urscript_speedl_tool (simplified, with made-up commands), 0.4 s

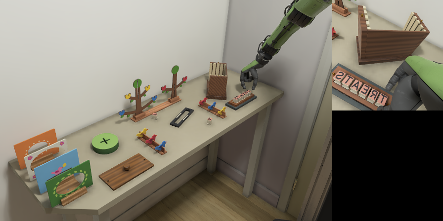R 420 757 1411, 6 94 -33, -69 28 67, 19, tips 15 23 124, 15 71 125, 7 43 74, -10 40 66. Base. Camera 818, 1 54 84, 100 -2 0

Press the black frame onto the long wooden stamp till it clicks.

speedl(in_tool([0.001, 0.000, -0.002, 0.03, 0.00, 0.01]), a=5)
rq_move(204)
set_thumb([0.000, 0.000, 0.000])
set_index([0.000, 0.000, 0.000])
set_middle([0.000, 0.000, 0.000])
set_ring([0.000, 0.000, 0.000])
set_base([0.000, 0.000, 0.000])
